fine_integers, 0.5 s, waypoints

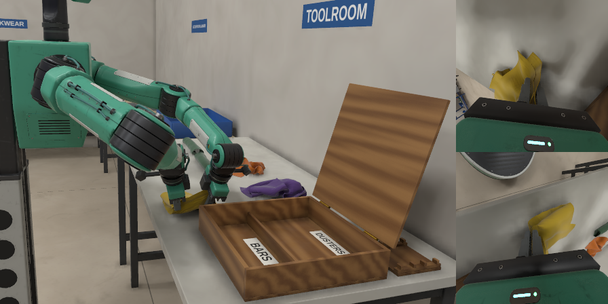R 391 -177 887, 18 46 -87, -3 89 46, 4. L 486 -172 881, -18 45 -87, 2 -89 -46, 9. Base. Camera 175 -1433 1378, 28 93 -24, 96 -28 4
39149,-17652,88663,186,28746,7108,369,48585,-17174,88131,-26522,-844,2321,893,0,0,0

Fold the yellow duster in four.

39021,-17556,88476,203,28827,7160,1599,48739,-17169,88286,-26544,-880,2386,549,5,-15,-1
